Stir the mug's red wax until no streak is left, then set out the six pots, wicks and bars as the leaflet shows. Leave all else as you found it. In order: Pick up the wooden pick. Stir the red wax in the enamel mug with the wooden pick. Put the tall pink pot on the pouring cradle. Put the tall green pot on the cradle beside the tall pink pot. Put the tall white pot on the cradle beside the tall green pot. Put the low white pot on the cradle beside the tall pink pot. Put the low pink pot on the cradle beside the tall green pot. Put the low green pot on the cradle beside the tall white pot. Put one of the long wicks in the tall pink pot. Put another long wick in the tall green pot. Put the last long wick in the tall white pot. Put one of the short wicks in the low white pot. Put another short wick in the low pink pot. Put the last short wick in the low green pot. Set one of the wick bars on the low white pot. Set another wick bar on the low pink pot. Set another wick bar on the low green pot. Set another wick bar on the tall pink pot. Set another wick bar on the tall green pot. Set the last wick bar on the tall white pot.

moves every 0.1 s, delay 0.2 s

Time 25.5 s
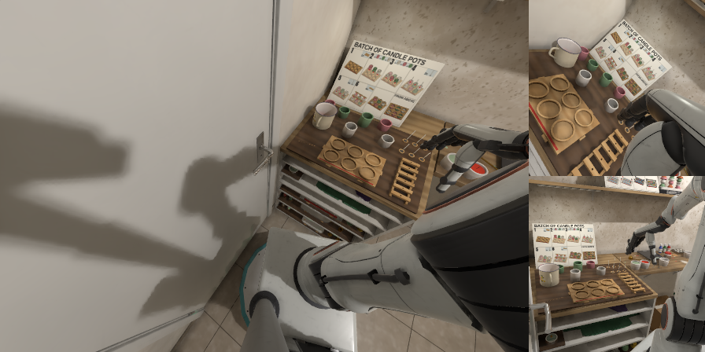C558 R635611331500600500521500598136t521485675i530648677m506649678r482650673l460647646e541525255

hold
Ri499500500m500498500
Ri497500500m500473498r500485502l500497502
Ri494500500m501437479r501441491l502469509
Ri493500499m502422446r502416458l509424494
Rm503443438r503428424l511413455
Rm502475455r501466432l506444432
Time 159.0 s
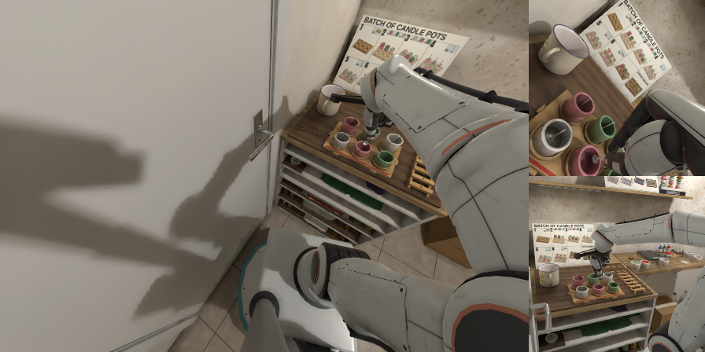C558 R595610364526596494557490582000t521555677i524575679m509562603r486557591l470555583e541527239

hold
R500501500
hold
hold
hold
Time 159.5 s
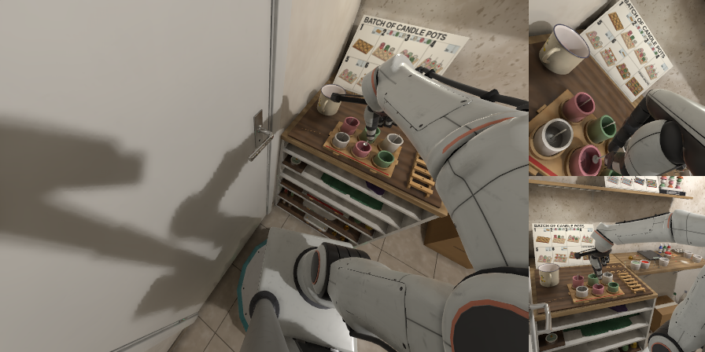C558 R595610364526596493557490582000t521555677i524575679m509562603r486557591l470555583e541527240

R498517499
R496531499
R499527500
R503514501
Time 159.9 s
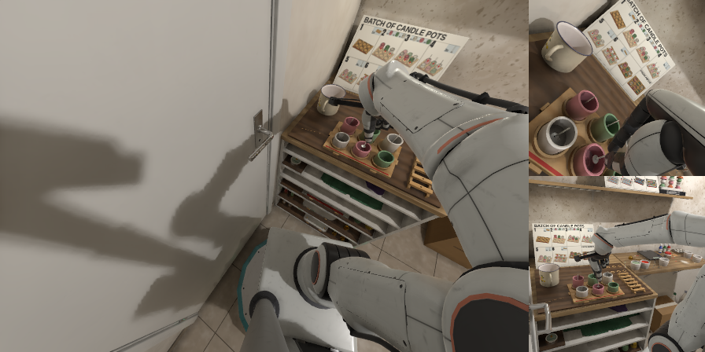C558 R594617363526596493557491582000t521555677i524575679m509562603r486557591l470555583e542527241

R504506500
hold
R501500499
hold
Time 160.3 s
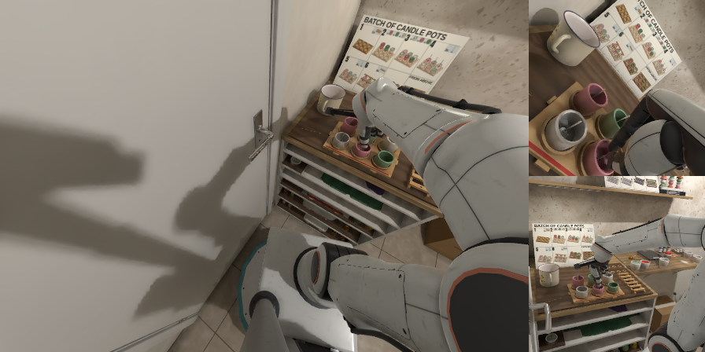C558 R595621364526596493557491582000t521555677i524575679m509562603r486557591l470555583e542526243

hold
R500500500
Rt501502499i500498499m500500499
Rt500501500i500499500m500500499
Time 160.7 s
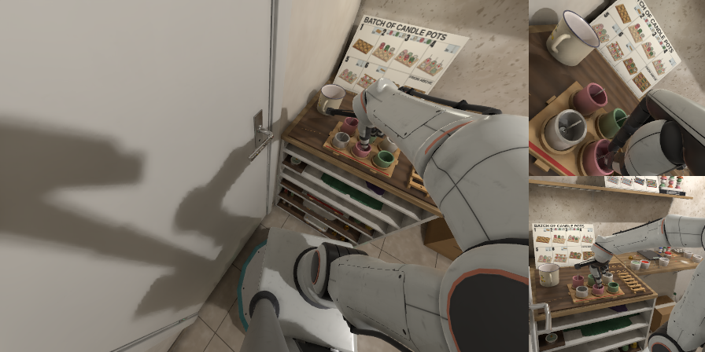C558 R595621364526596493557490582000t521555677i524575679m509562603r486557591l470555583e542526243

Rt500499500i500501500m500500501
Ri500501500m500500501
Rt500498500i500502500
Rt500497500i500503500
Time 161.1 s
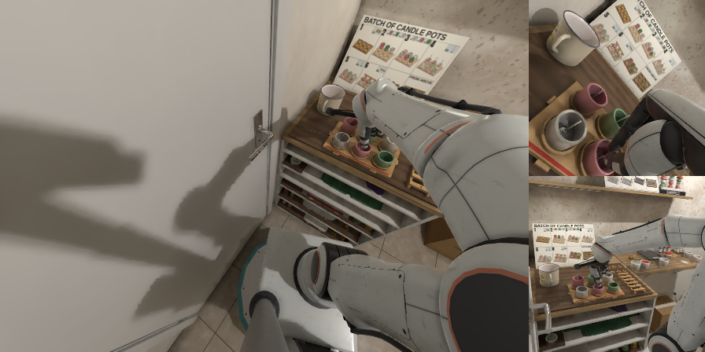C558 R595621364526596493557490582000t521553677i524576679m509562603r486557591l470555583e542526243

Rt500494500i499507500
Ri499508500m500500501r500500501l500500501
Rt500498500m500500502r500500502
Ri499503500l500500502
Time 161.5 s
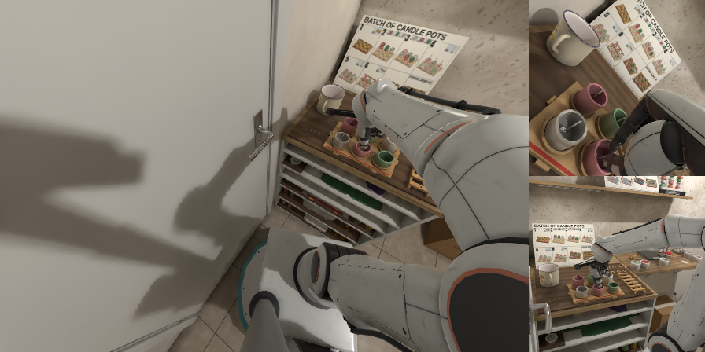C558 R595621364526596493557490582002t521548677i523582679m509562603r486557591l470555583e542526243

R501496500
R505478500r500500501
R511461501
R527466502
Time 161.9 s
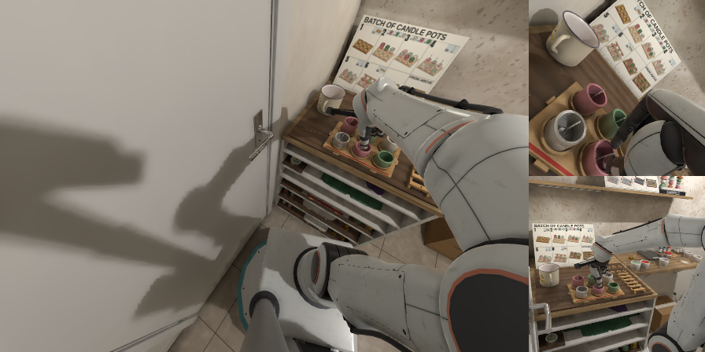C558 R596618364526596493557490582003t521548677i522585679m509562605r486557593l470555585e542526242

R543483503
R553496504
R555500504
R555502504
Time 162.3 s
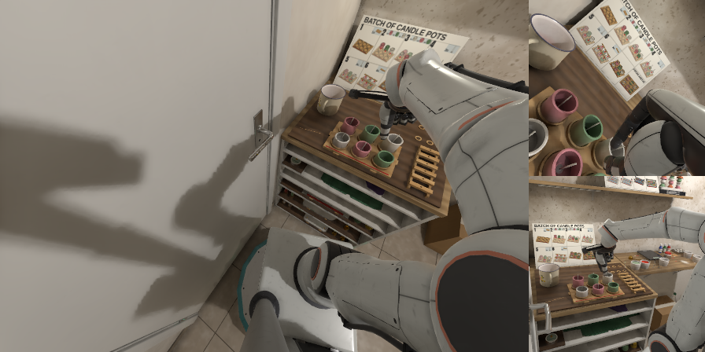C558 R612608365525597493557491582003t521549677i522585679m509562605r486557594l470555585e541526247

R554502504
R554502504
R553502504
R554502503
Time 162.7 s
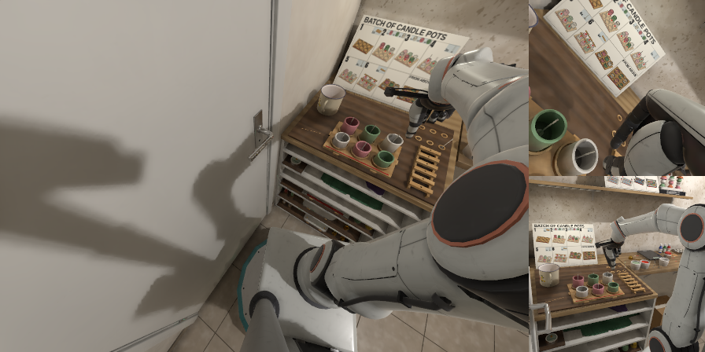C558 R635609367525597493556492582003t521549677i522585679m509562605r486557594l470555585e547525259

R554502503
R554502504
R553502504
R554502504500501499500
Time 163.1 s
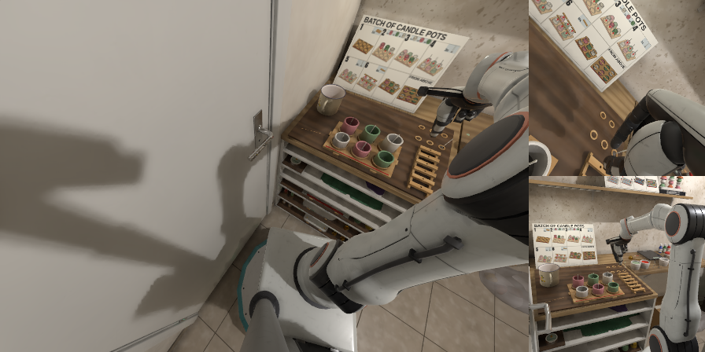C558 R659610369525597493556492582003t521549677i522585679m509562605r486557594l470555585e559528271

R553504503
R542516503
R528526502501500498500
R514521500
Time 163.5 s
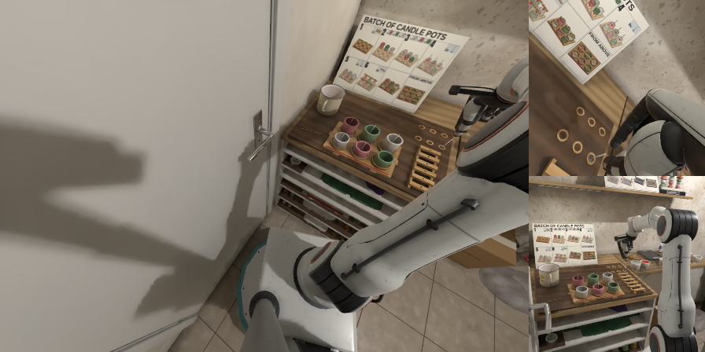C558 R680613371524597492557493582003t521549677i522585679m509562605r486557594l470555585e573533280

R504507500
hold
hold
hold
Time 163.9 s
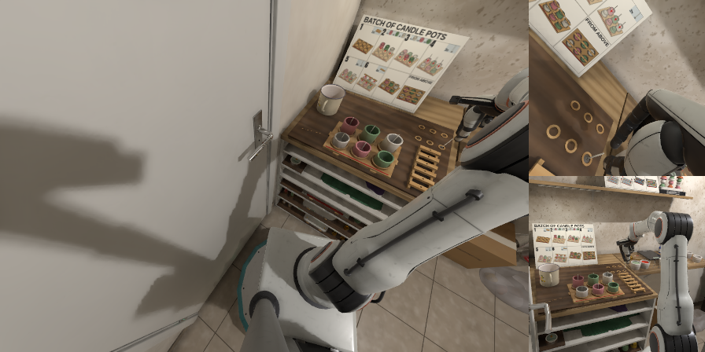C558 R684618371525596493557491582003t521549677i522585679m509562605r486557594l470555585e576535282

hold
R499499499
R498498499
hold
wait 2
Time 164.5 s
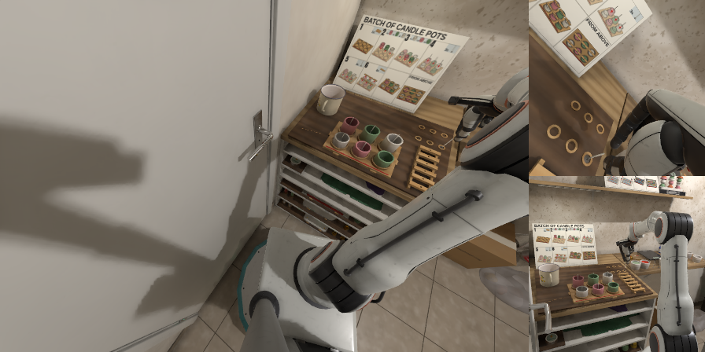C558 R684618371526596493557491582003t521549677i522585679m509562605r486557594l470555585e575535281

R500508500
R500517501
R500519501
R499513500
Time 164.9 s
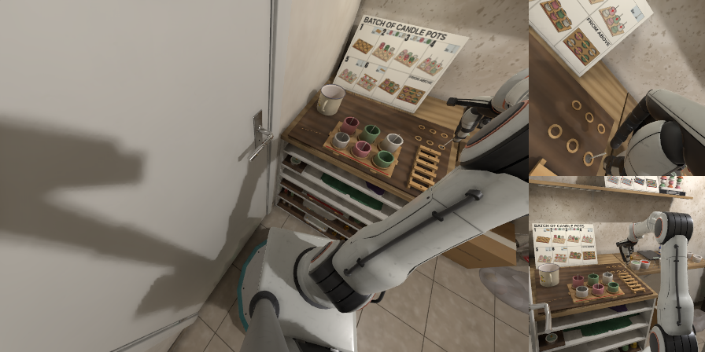C558 R684622372526596493557491582003t521549677i522585679m509562605r486557594l470555585e576535282

R499506499
hold
hold
hold
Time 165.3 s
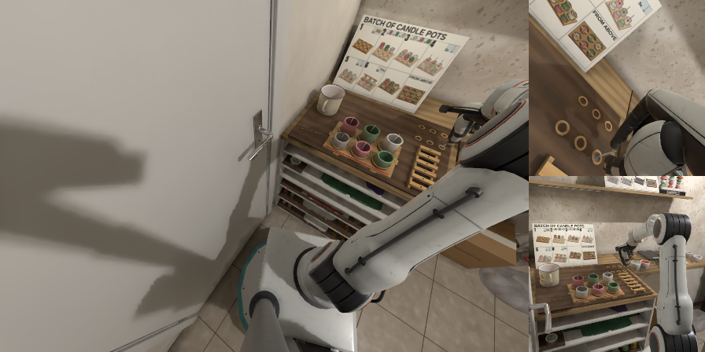C558 R684626372526596493557491582003t521549677i522585679m509562605r486557594l470555585e577536283

hold
Rt501506500i501493500
hold
Rt500506500i501492500
Rt500505499i501493499
R499497499t500505500
R499496499t500502499
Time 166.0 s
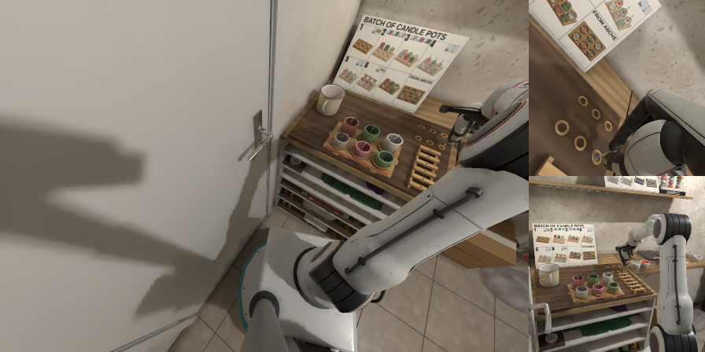C558 R684626372526596493557491582000t521555677i523578679m509562605r486557594l470555585e577536283

R493488498t500501499m500500499r500500499l500500499
R481475495m500500498r500500498l500500498
R468469491
R458475487m500500498r500500498
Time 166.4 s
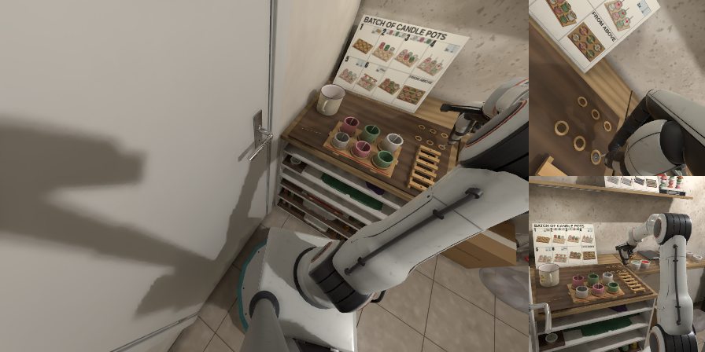C558 R682623371526596493557491582000t521555677i523576679m509562605r486557593l470555584e573534280

R452484485
R448491485
R448496485
R448498485
